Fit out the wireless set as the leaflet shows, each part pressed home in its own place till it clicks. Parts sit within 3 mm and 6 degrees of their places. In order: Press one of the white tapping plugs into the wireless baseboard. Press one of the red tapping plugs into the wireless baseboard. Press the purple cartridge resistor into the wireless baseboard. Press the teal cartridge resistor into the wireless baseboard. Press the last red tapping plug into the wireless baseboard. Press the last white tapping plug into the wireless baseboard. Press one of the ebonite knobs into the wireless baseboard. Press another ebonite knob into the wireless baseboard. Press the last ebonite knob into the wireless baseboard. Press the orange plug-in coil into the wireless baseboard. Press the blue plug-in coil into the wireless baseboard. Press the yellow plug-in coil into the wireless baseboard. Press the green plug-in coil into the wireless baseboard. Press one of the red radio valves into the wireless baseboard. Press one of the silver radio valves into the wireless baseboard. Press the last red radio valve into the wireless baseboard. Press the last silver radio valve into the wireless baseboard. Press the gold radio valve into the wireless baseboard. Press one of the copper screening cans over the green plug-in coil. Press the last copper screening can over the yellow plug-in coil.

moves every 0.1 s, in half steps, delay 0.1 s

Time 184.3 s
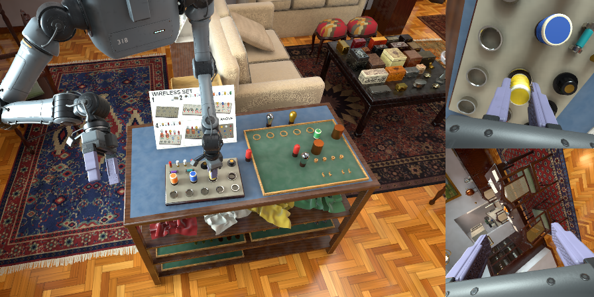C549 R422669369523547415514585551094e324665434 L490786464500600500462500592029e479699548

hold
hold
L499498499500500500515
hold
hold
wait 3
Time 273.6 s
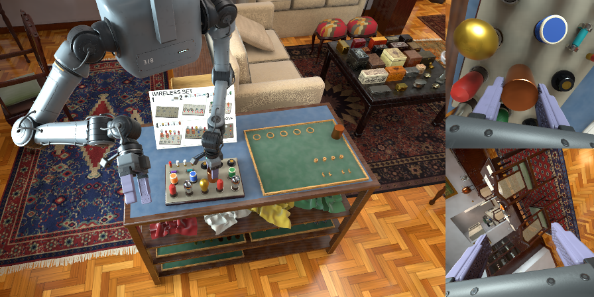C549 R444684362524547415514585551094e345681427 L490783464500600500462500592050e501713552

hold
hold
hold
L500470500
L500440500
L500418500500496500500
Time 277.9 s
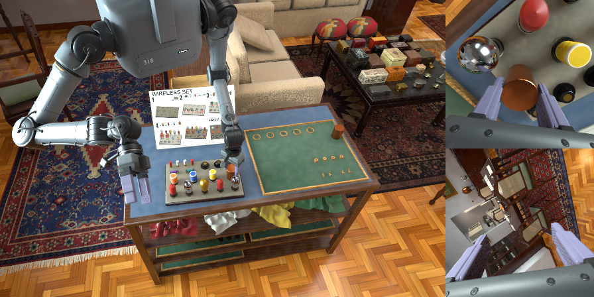C549 R444684362524547415514585551094e345682427 L512783467500600500421500561050e495713554

L500496500500500500515
L500496500500500500514
hold
hold
hold
hold
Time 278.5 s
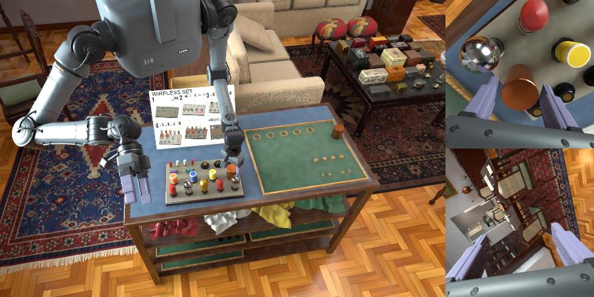C549 R444684362524547415514585551094e345681427 L512783466500600500421500561064e495712554

L500502500
hold
hold
hold
L501470501
L510440505501502499500
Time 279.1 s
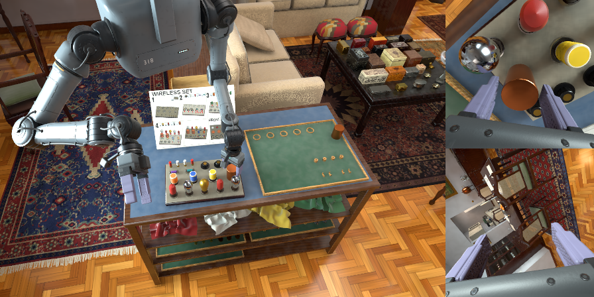C549 R444684362524547415514585551094e345681427 L512782467500600500421500561064e495712554

L537438520504504496500
L568450535506506495500
L589468546506508495500
L594484549507510493500
L594494549506510492500e501498504
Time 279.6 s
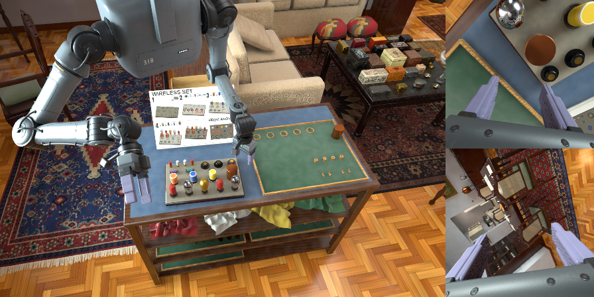C549 R444684362524547415514585551094e345681427 L528769475504600503424501565064e495712558

L597498549506510492500
L596502550506508492500
L597504549506508492500
L597504549506508492500
L596504548506510492500
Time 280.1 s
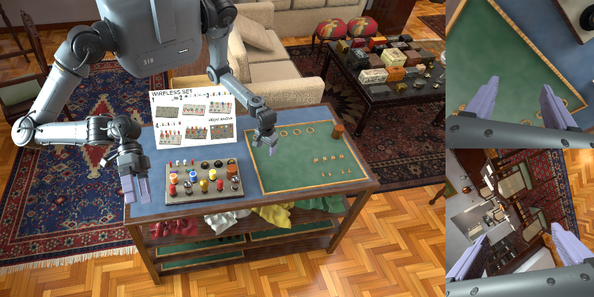C549 R444684362524547415514585551094e345681427 L555769488512599508430502572064e497712558

L596502550506510492500
L596502550506508492500
L597502549507508493500
L596502548507508493500
L596502548506510492500
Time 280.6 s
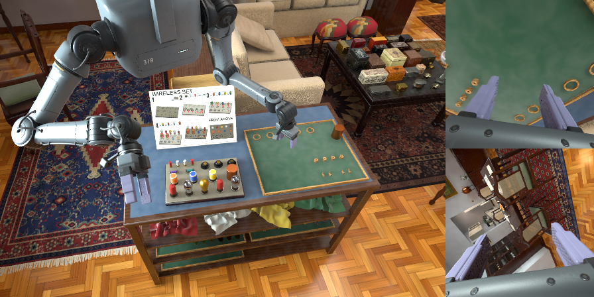C549 R444684362524547415514585551094e345681427 L581770501519597513437502578064e504712557

L596504550506510492500
L596502550506508492500
L597502549505508493500
L596502548505510493500e562482508
L594502549506510492500
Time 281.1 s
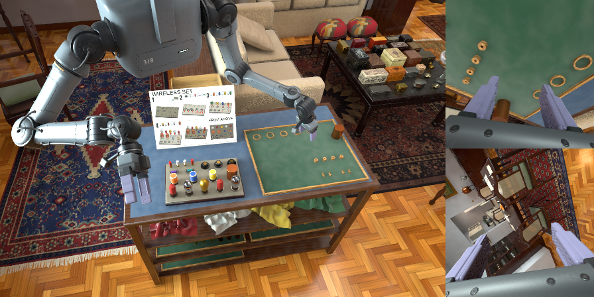C549 R444684362524547415514585551094e345681427 L611771515528595516445502584064e522709557

L596502550506508492500
L594504549506508492500
L596502548506510492500
L596502548505510493500
L590506545505508493500
